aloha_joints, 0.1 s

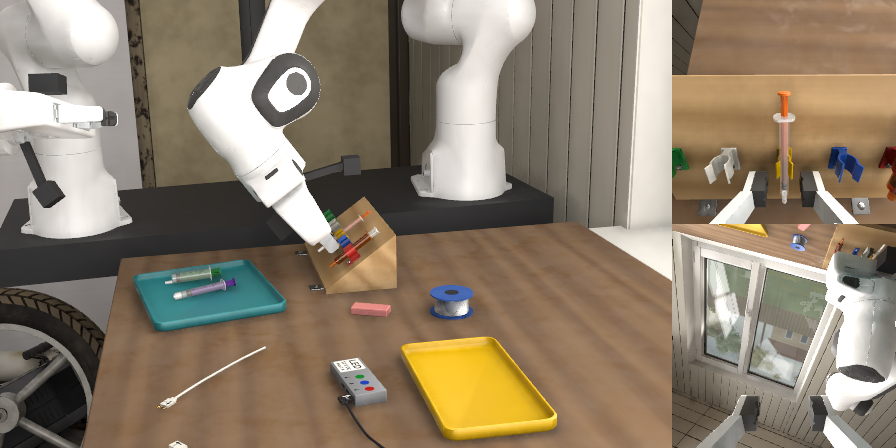R joints -52 10 34 143 85 86 -166, 517 -285 998, 25 97 0, -94 24 -26, 40. L joints 49 34 2 115 -28 61 -22, 418 11 785, 4 57 -82, 100 -7 0, 26. Camera 1642 -246 1162, -94 21 -27, 22 97 -3
[0.863, 0.593, 0.034, 2.014, -0.486, 1.066, -0.388, 0.33, -0.900, 0.172, 0.601, 2.504, 1.480, 1.509, -2.900, 0.50]

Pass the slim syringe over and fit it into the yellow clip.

[0.865, 0.592, 0.035, 2.010, -0.484, 1.074, -0.389, 0.33, -0.900, 0.172, 0.601, 2.504, 1.480, 1.509, -2.900, 0.50]
